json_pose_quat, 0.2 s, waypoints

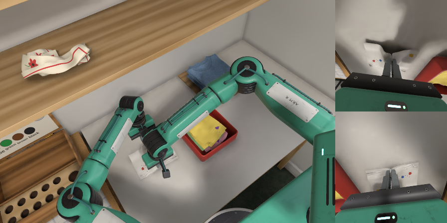R 501 159 44, 8 0 -100, 1 100 1, 4. L 604 156 59, -31 1 -95, -1 -100 0, 4. Base. Camera 134 279 938, 52 -26 -81, -53 -84 -7
{"right": {"position": [0.501, 0.159, 0.044], "rotation": [0.040, 0.006, 0.999, 0.002], "gripper": 0.004}, "left": {"position": [0.604, 0.156, 0.059], "rotation": [0.003, -0.988, 0.003, 0.157], "gripper": 0.004}, "base": [0.000, 0.000, 0.000]}

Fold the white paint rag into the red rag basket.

{"right": {"position": [0.497, 0.158, 0.063], "rotation": [0.035, 0.006, 0.999, 0.000], "gripper": 0.000}, "left": {"position": [0.600, 0.158, 0.075], "rotation": [0.002, -0.991, -0.002, 0.135], "gripper": 0.000}}
